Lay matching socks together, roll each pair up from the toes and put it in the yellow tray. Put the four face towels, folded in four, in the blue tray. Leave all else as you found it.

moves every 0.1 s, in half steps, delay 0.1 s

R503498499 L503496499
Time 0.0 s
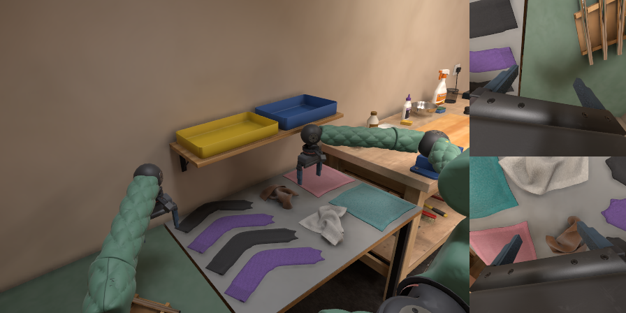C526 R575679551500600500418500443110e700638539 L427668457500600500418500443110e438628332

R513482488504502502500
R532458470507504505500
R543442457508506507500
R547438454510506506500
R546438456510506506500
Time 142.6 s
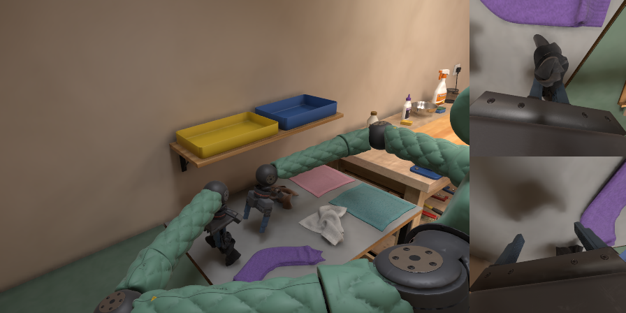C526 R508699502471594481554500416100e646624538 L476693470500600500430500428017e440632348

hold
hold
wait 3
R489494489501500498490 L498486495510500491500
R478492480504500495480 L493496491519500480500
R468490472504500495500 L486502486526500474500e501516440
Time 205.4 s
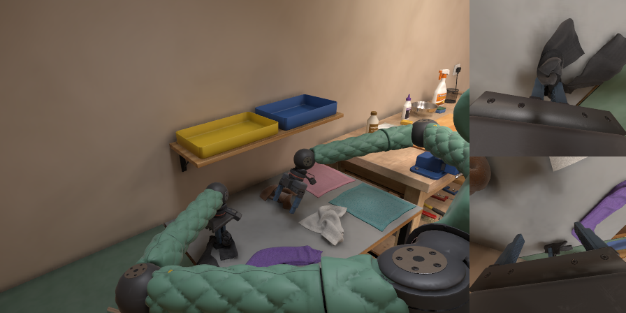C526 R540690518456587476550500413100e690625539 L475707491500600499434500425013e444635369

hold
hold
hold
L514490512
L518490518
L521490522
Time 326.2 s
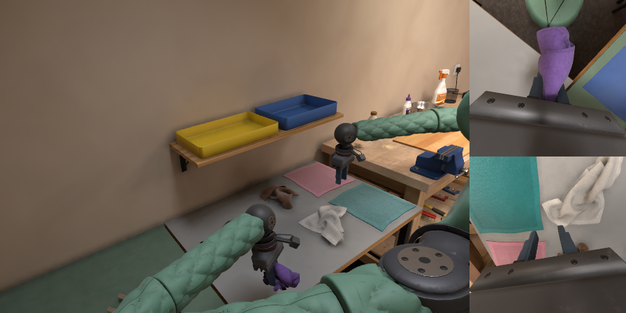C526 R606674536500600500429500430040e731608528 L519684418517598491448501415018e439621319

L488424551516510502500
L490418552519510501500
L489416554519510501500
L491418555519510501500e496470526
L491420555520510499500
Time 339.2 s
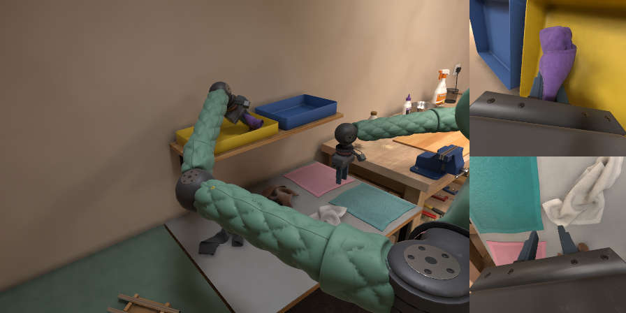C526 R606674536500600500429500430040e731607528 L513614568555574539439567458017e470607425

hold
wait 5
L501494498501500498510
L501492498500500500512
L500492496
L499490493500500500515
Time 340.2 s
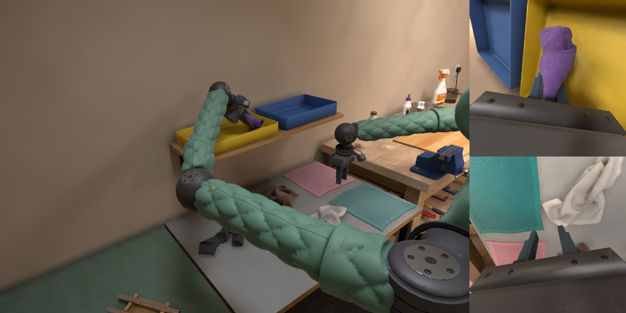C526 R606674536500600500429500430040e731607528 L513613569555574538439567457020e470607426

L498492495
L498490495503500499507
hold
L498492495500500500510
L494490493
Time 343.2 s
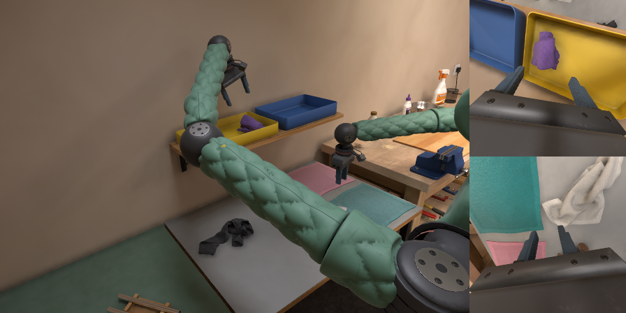C526 R606674536500600500429500430040e731607528 L501583557528594520423534446090e477575427

hold
hold
hold
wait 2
L500498496
L500498496
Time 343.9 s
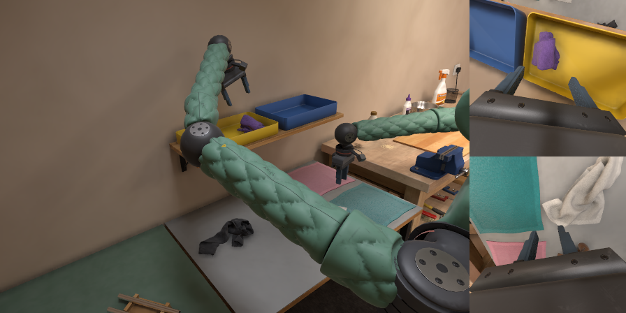C526 R606674536500600500429500430040e731607528 L501583557528594520423534446090e477575427

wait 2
L501498460504498502496
L505498424507494505491e447512444
L501496403509492506500e437512427
L505494403507492505495e446512431
L505496407507494503500e452518437
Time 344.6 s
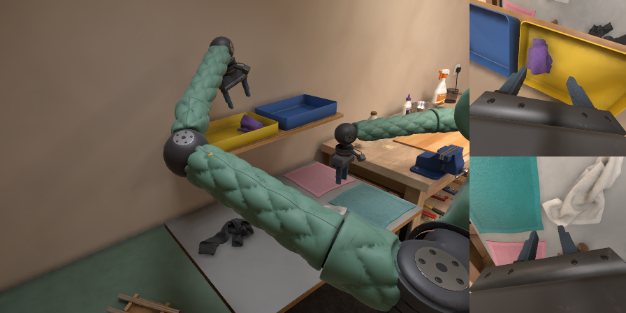C526 R606674536500600500429500430040e731607528 L502583545524594524424534445081e467576415

L508498411507494505495e456512433
L506500410507494505500
L507498408505492504495
L503496406505492504500
L504496405507494505495
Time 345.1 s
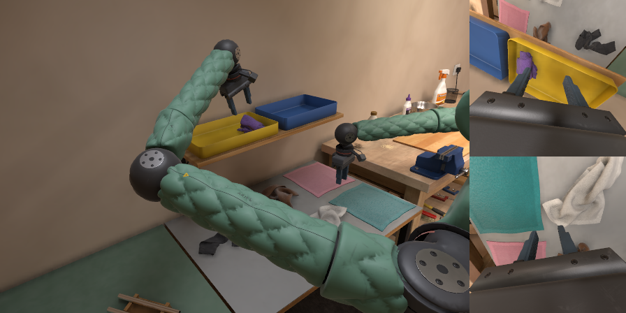C526 R606674536500600500429500430040e732608528 L503583522518593532426534442066e454578394

L505496407507494505500
L504502411505494504495e475508434
L496524420500492504500
L486550434494492504495
L479566440491494505500
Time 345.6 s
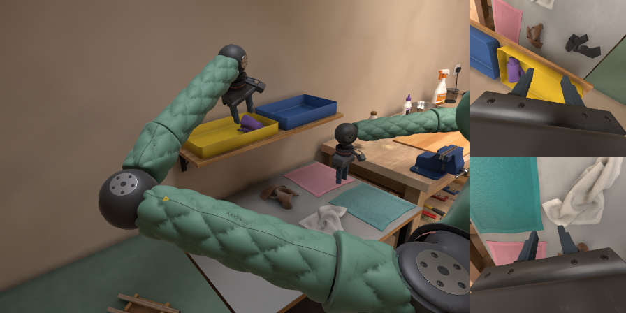C526 R606674536500600500429500430040e732608528 L504585499511592537428534439056e446580373

L477566441491494505495
L478564437491492505500
L480560438491492505495e488522456
L482560439491492505500e489524459
L482562443491492505500e490526461
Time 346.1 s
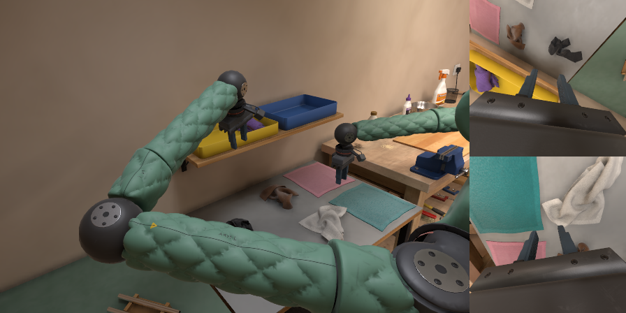C526 R606674536500600500429500430040e732608528 L498603484504595531431525432041e441587359

L482580458490494503500e493532475
L486592477489494500500
L484600485487494499500
L486598486489494500500
L486598486489494500500e497540503
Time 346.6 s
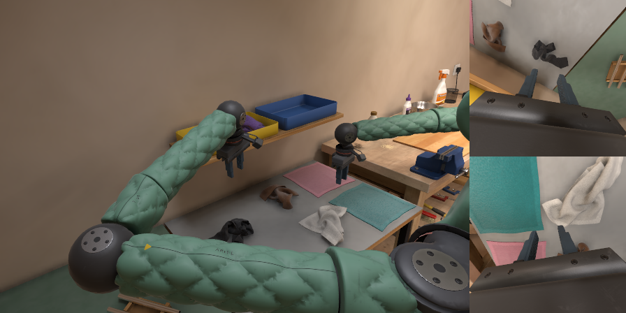C526 R606674536500600500429500430040e731608528 L494625475501597522435518426041e439595351

L487600484490494498500e497538501
L487596484490494498500e498536504
L487598484489494500500
L486596486491494501500
L486600486489494500500
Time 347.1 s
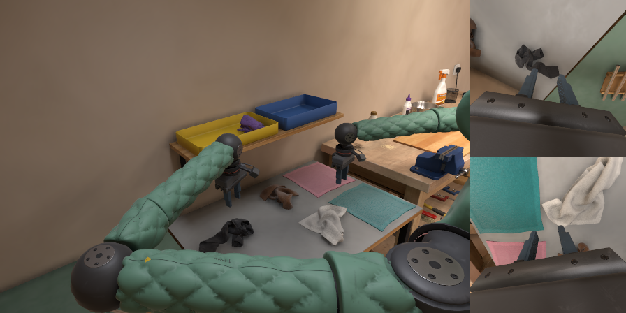C526 R606674536500600500429500430040e732607528 L490652472500599513440510421041e438604350

L486598486489494500500e501536513
Re487498506 L488600487489494500500
L486596486491494501500
L485592490491494501500
L476572505497494503500
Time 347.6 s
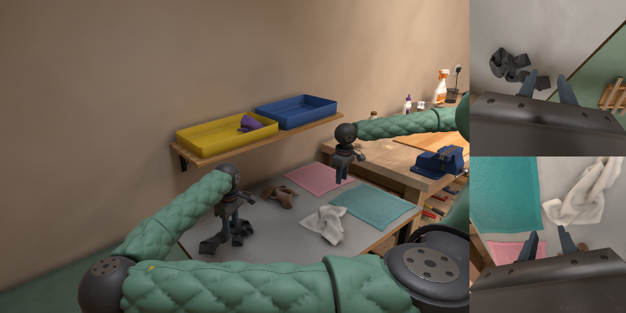C526 R606674536500600500429500430040e731607528 L487678469500600503444503417041e438613351

L467542528502494505500
L465526538505492509500
L467524538505492509500
L478514523
hold
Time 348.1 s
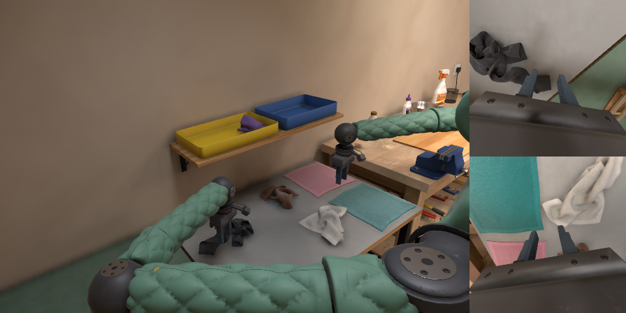C526 R606674536500600500429500430040e731607528 L479692475495600503450500414041e439620356

hold
hold
hold
hold
L502498501
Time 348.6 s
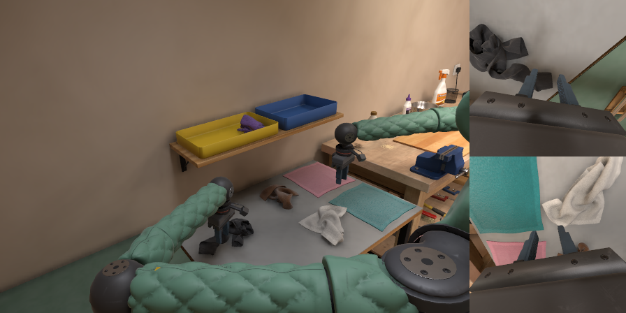C526 R606674536500600500429500430040e732607528 L478692476494600504450500413041e439620356

hold
hold
hold
L478512511501488498497
L454530522500476496500e505518524
L444540527498470495500e507518531
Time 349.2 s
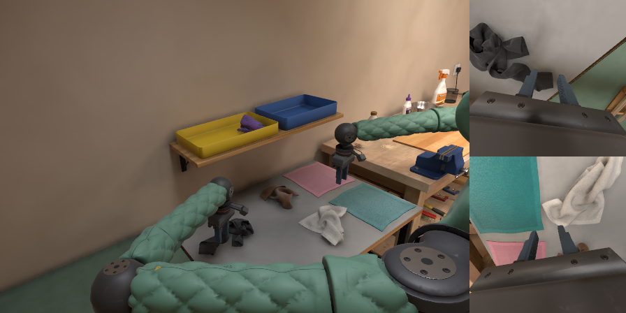C526 R606674536500600500429500430040e731607528 L476693478495600504453501412041e439621357

L444538527498470495497
L444536527498470495500
L450534523500472496500
L469532513500482496500
L488526502
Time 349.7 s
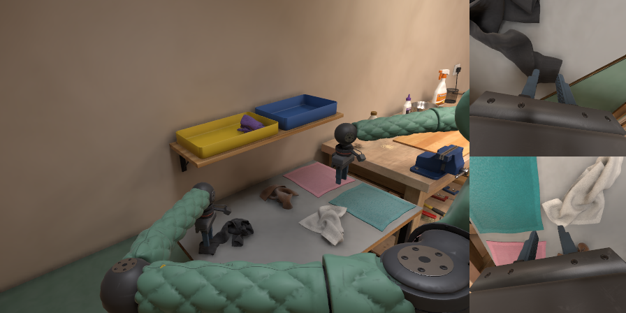C526 R606674536500600500429500430040e731607528 L462704486500600500478500402035e441625362

L500524500
L501526498
L501526498
L501524498e505510515
L501514498
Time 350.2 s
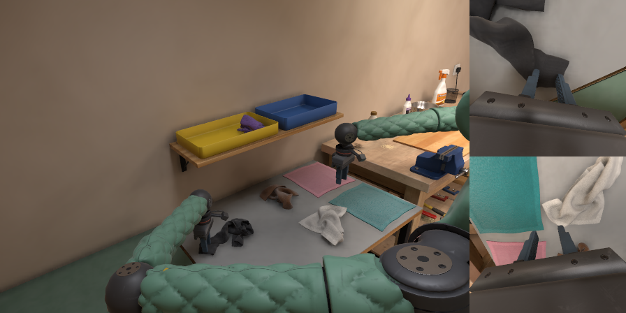C526 R606674536500600500429500430040e732607528 L460712486501600500481500402035e441629363

hold
L501504498500500500495
hold
hold
hold
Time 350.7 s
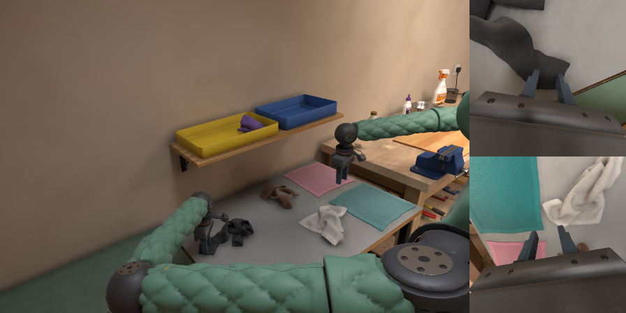C526 R606674536500600500429500430040e731607528 L460713486501600500481500402030e441629364

L502504496500500500495
hold
hold
hold
L502504496500500500495
hold
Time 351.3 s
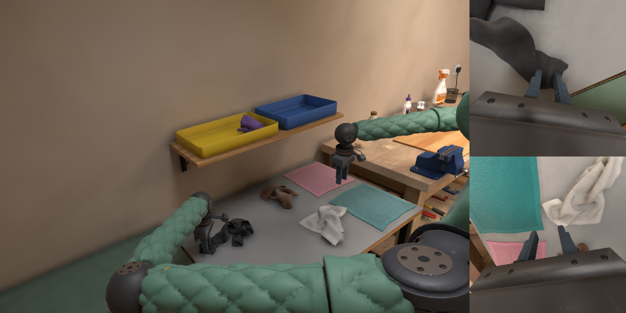C526 R606674536500600500429500430040e731607528 L460713486500600501481501402025e441629364

hold
hold
L501504498500500500494
hold
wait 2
L502504496500500500496
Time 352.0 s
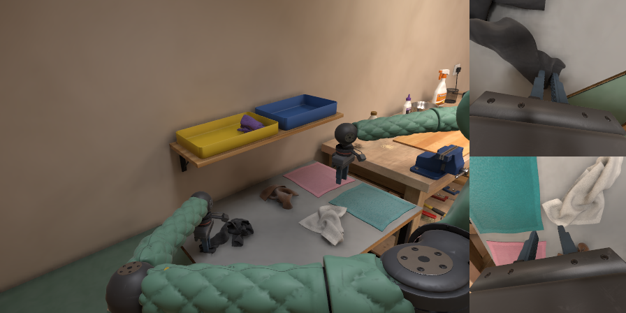C526 R606674536500600500429500430040e731607528 L460713486500600501481501402015e441629364

hold
L502504496500500500497
hold
L500504496500500500497
hold
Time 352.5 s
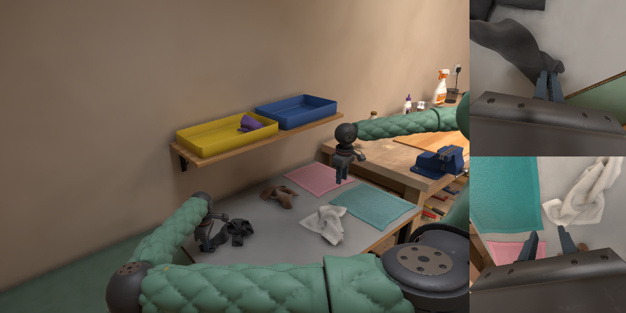C526 R606674536500600500429500430040e731607528 L460713486500600501481501402007e441629364

hold
hold
hold
L502504496498500499490
hold
hold
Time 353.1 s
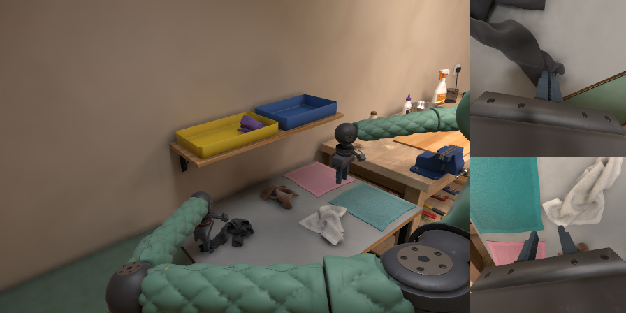C526 R606674536500600500429500430040e731607528 L460713486501600501481501402003e441629364

R466498478500494500500 L503492493
R433502458500486500500 L505478489
R413504448500484500500 L503468488
R417502449502484501500e407502533 L503464488
R420502448502484501500e407502531 L505462487
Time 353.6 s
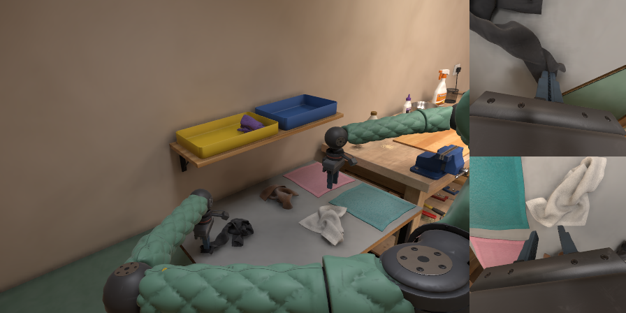C526 R592675529500600500435500424040e720607533 L461709485501600500481500402003e441628362

R422502449500484500500e400502528 L506464485e501492509
R414506450499486502500e393504525 L507466477502504501500e498488495
R412514456500486500500 L512478466500510500500
R408514456500486500500 L511474461500512500500
R410516455500486500500 L514478460500510500500
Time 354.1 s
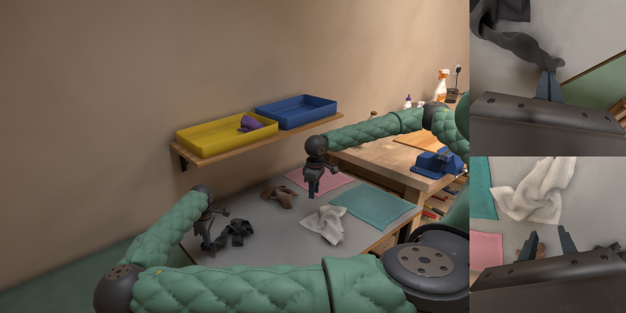C526 R569678516500600500447500415040e695607540 L463701479500600501477501403003e439624357

R412516456499486502500e391516508 L514478460500510500500
R412514456501486503500e391512503 L514476460500510500500
R411514458501486503500e390510499 L516476461500510500500
R410514457500486500500 L516476461500512500500
R412516462500484500500 L516470466500512500500
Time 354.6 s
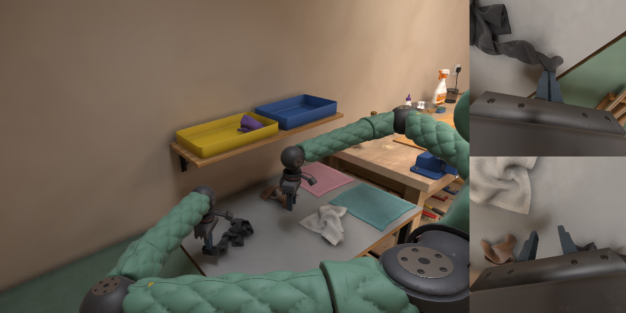C526 R545683505500600500458500409040e667610541 L466696469500600501468501405003e438621347

R415520470499484502500 L517464470498510499500
R420520474499484502500 L519462473498510499500
R418520473501484503500e402516480 L519460473500512500500
R414520472502484501500 L518462471500512500500e499484487
R422518475500486500500e409520474 L516464472500510500500
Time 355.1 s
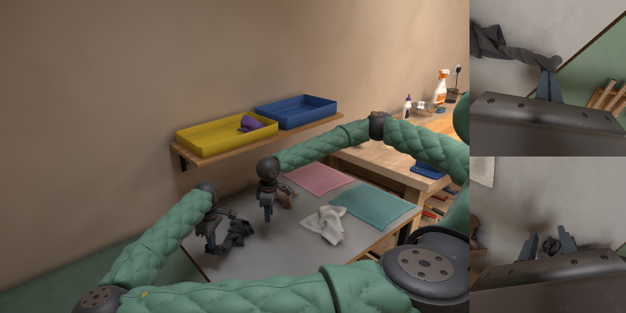C526 R521689497500600500472500404040e642613538 L470688461500600501458501409003e437619339

R453506483e445522482 L509472482500506500500
R488508493 L507494492
R503494503501500503500
hold
hold
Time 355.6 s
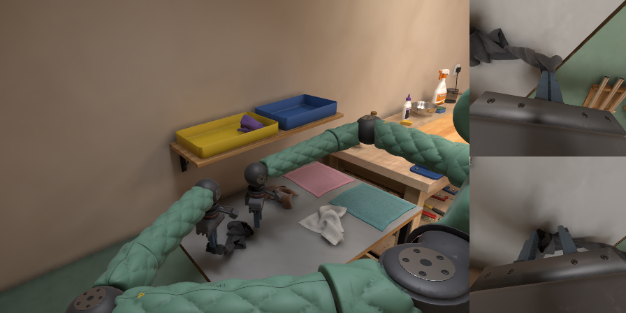C526 R513691494500600500477500403040e631615535 L471684458501600501455501411003e437615336

R501496498
hold
R503496499
hold
hold
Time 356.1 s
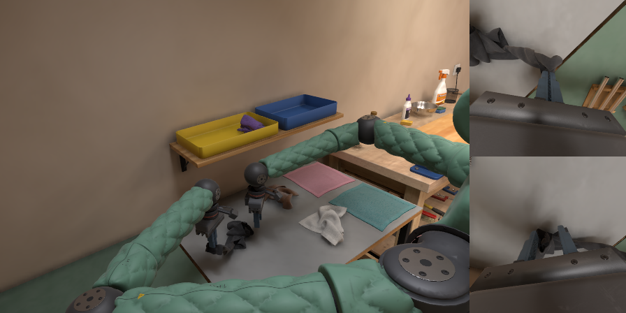C526 R512691494500600500477500403040e631615535 L471684458501600501455501411003e437615336

hold
hold
R503496499 L503468508501506503500
L506438517502512505500
L506424522502512505500
L506424522500512504500
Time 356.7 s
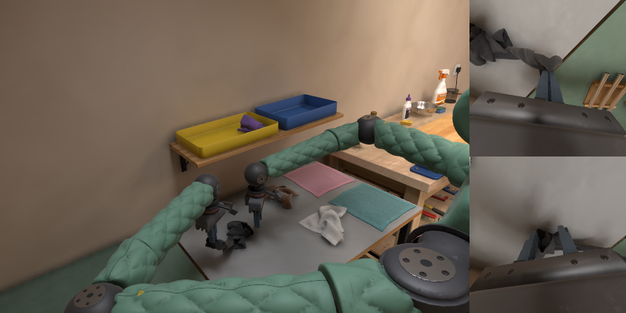C526 R512691494500600500477500403040e631615535 L471678460499600502451501413003e437614338

L504424521502514505500e499476528
L505428519503512503500e502472531
L509428510503510503500
L511428500502510505500
L513426494504510506500
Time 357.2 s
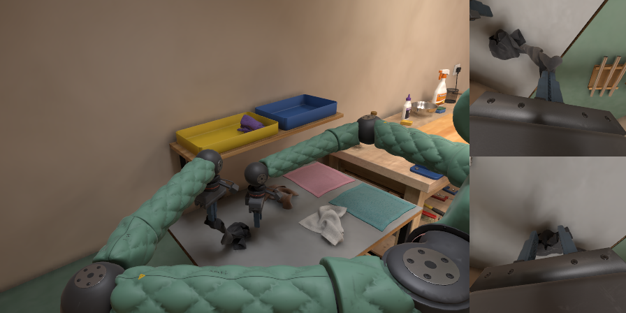C526 R513691494500600500477500403040e631615535 L472659465496600504442501419003e437606342

L514424493504510506500
L514426493503510503500
L513426494503510503500e503474510
L515426495502510505500e501470507
L516428493502510505500
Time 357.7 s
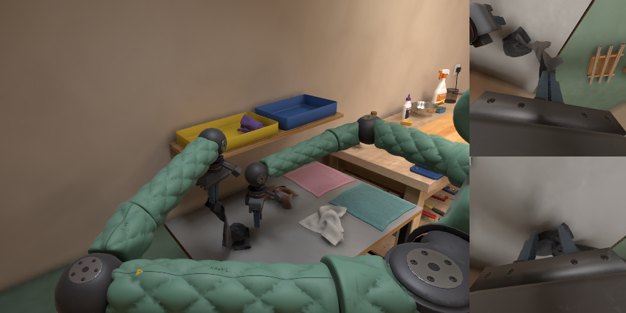C526 R513691494500600500477500403040e631615535 L475640463492599508435501424003e438599341

L517430490505508504500
L519432486505508504500
L519436484503508503500
L521434485503508503500
L521436485503508503500e504474502
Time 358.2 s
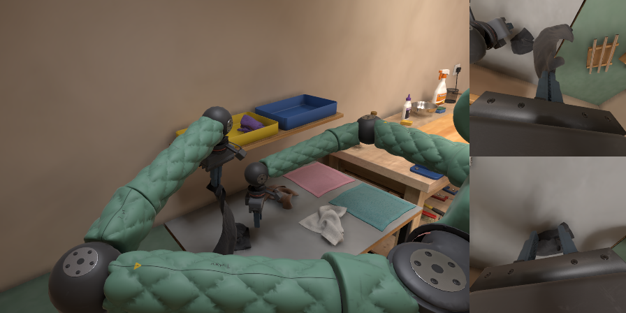C526 R513691494500600500477500403040e631615535 L479623460489599512429501430003e438593340

L521436485503510503500
L521434485503510503500
L521440485503508503500
L515460491
hold
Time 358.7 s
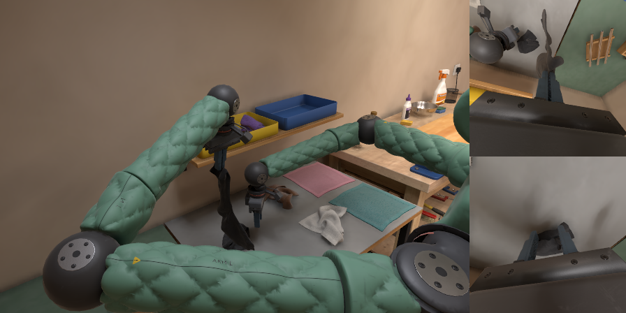C526 R513691494500600500477500403040e631615535 L483607456487598516424501435003e439586338

hold
hold
hold
hold
L507494499
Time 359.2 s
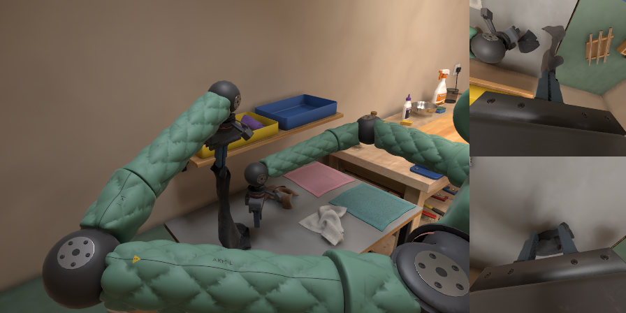C526 R512691494500600500477500403040e631615535 L484605456487598516423500436003e439586338

L509494499
hold
hold
hold
L503496499
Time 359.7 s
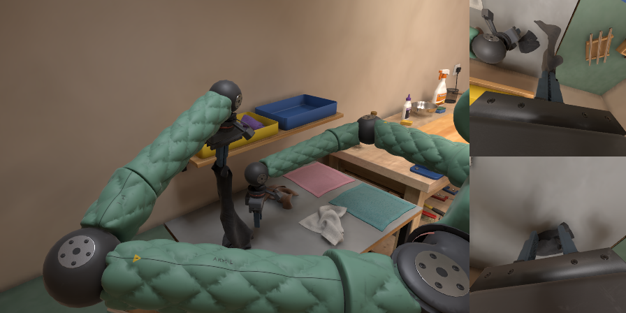C526 R513691494500600500477500403040e631615535 L484605456487598516423500436003e439585339

hold
hold
hold
hold
hold
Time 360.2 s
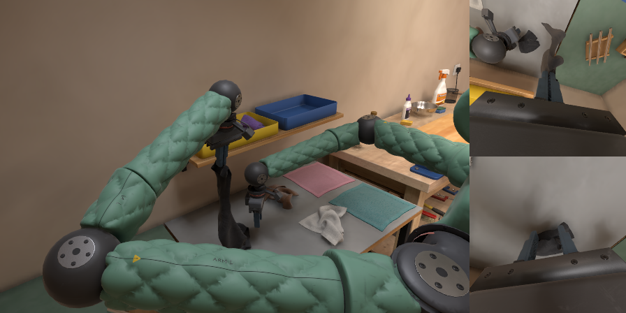C526 R513691494500600500477500403040e631615535 L484605456487598516423500436003e439585339

hold
hold
hold
hold
hold
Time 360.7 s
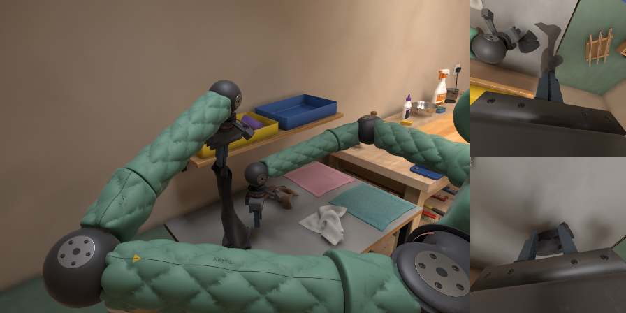C526 R513691494500600500477500403040e631615535 L484605456487598516423500436003e439585339

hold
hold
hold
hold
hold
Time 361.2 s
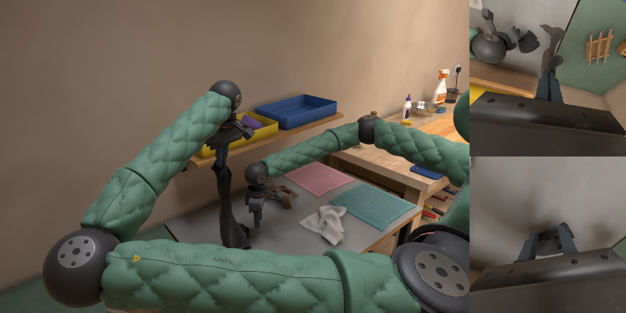C526 R513691494500600500477500403040e631615535 L484605456487598516423500436003e439585339

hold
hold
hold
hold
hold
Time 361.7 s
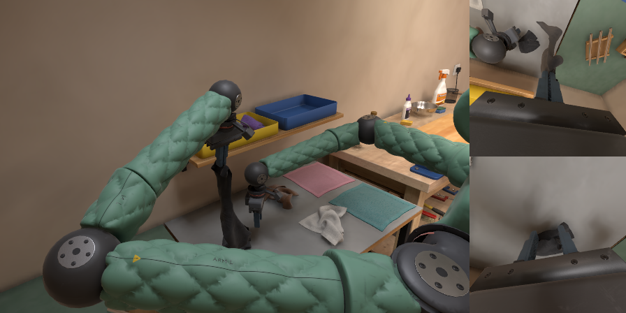C526 R513691494500600500477500403040e631615535 L484605456487598516423500436003e439585339

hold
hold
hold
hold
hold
